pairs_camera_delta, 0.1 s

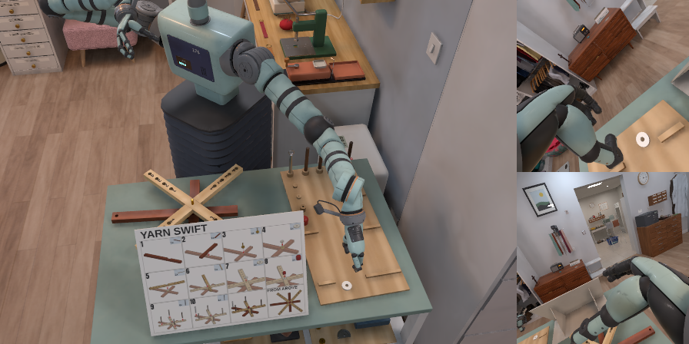R -316 -349 1302, 75 66 -7, -56 57 -61, 81, tips 13 -10 103, 18 89 104, 3 90 105. L 243 234 1241, 2 70 72, -26 -69 68, 23, tips 13 -15 90, 14 -64 92, 5 -37 63. Base. Camera 1185, -1 -70 -72

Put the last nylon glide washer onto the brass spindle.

R: position x=+0 y=+0 z=+0 | L: position x=+1 y=+36 z=+38 rotation rx=+0.1 ry=-3.6 rz=-3.0 grip=+1 thumb thumb_x=+0 thumb_y=+0 thumb_z=+0 index index_x=+0 index_y=+0 index_z=+0 middle middle_x=+0 middle_y=+0 middle_z=+0 | base forward=+0 left=+0 turn_left=+0.0
